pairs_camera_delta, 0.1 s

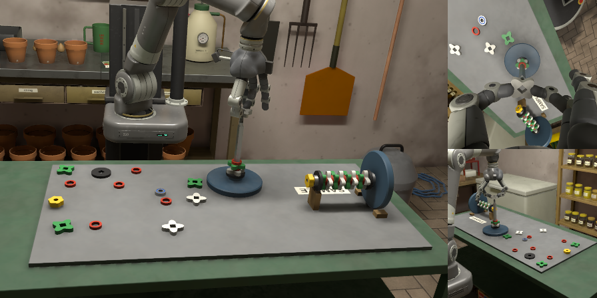R 52 -100 1380, -9 91 41, 40 -35 85, 29, tips 0 -28 158, 30 99 174, 0 25 160, -30 99 174. Base. Camera 713, 9 -91 -41

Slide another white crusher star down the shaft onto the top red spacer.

position x=-2 y=+7 z=+3 grip=-15 thumb thumb_x=+0 thumb_y=+2 thumb_z=-1 index index_x=+0 index_y=+4 index_z=-2 middle middle_x=+0 middle_y=-3 middle_z=-1 ring ring_x=+0 ring_y=+4 ring_z=-2 | base forward=+0 left=+0 turn_left=+0.0
